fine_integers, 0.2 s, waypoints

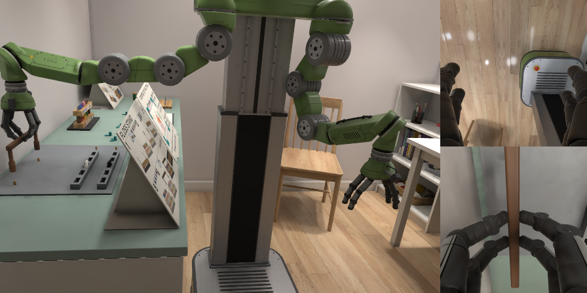R 88 -820 137, 0 0 -100, -2 100 0, 8, tips 18 -12 146, 18 12 146, -18 12 146, -18 -12 146. L 351 294 23, 0 0 -100, 0 -100 0, 126, tips 18 74 147, 18 -74 147, -18 -74 147, -18 74 147. Base. Camera 1199 -318 502, -93 14 -33, 12 99 6
8797,-81982,13672,377,-31393,43,800,1844,-1162,14565,1842,1238,14569,-1842,1213,14598,-1842,-1175,14610,35090,29392,2304,-31393,11,2,12610,1842,7400,14657,1842,-7408,14653,-1842,-7408,14653,-1842,7408,14653,0,0,0

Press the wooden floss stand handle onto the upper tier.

8803,-81994,13668,382,-31388,6,0,1844,438,13765,1842,-1162,13369,-1842,-1287,13298,-1842,1325,13310,35097,29368,2308,-31391,11,-4,12610,1842,7402,14656,1842,-7410,14652,-1842,-7410,14652,-1842,7410,14652,14,0,3
